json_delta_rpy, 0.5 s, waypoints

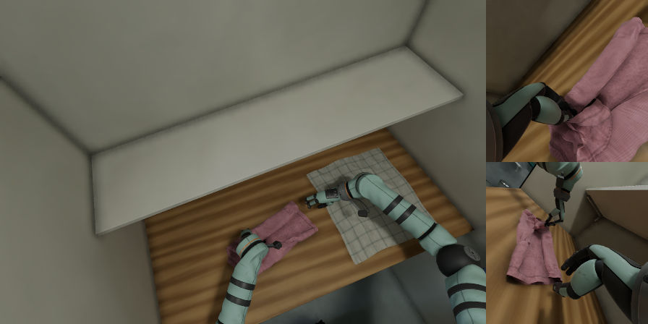R 573 -269 86, 15 28 -95, 46 83 31, 25, tips 13 21 104, 18 58 105, 3 58 105. L 569 -4 52, -20 0 -98, -98 2 20, 0, tips 10 -40 103, 18 -41 105, 2 -41 107. Base. Camera 333 36 1003, 50 -15 -85, -45 -88 -11

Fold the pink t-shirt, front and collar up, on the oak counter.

{"right": {"position": {"x": -0.1, "y": 0.2, "z": 0.1}, "thumb": {"thumb_x": 0.0, "thumb_y": 0.1, "thumb_z": 0.0}, "index": {"index_x": 0.0, "index_y": -0.2, "index_z": 0.0}, "middle": {"middle_x": 0.2, "middle_y": 0.5, "middle_z": 0.1}}, "left": {"position": {"x": 10.3, "y": 2.0, "z": -11.3}, "rotation": {"roll": 0.0, "pitch": 6.6, "yaw": -1.6}, "thumb": {"thumb_x": 8.2, "thumb_y": -30.6, "thumb_z": -19.4}, "index": {"index_x": -3.4, "index_y": 23.8, "index_z": -13.7}, "middle": {"middle_x": 2.7, "middle_y": 15.0, "middle_z": -9.4}}}
